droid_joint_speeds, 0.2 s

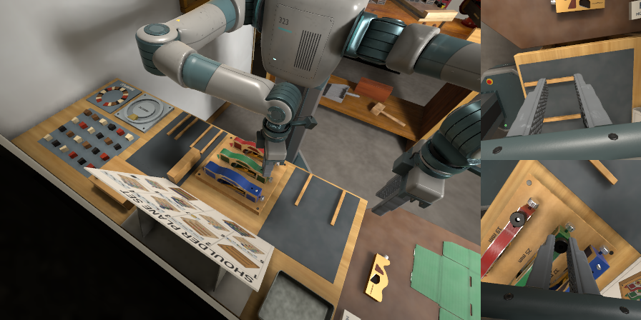R joints 93 3 -93 99 -88 87 155, 503 108 88, 0 0 -100, 86 51 0, 19. L joints 113 70 -104 118 -80 93 -44, 492 408 169, 0 0 -100, 100 -2 0, 40. Torso joints 713. Base. Camera 870 210 649, -51 -28 -81, -51 86 3

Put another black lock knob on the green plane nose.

[0.01, -0.01, -0.01, 0.00, 0.00, 0.00, 0.26, 1.00, 0.01, 0.00, -0.01, 0.00, 0.00, 0.00, 0.00, 0.69, -0.001, 0.000, 0.000, 0.00]
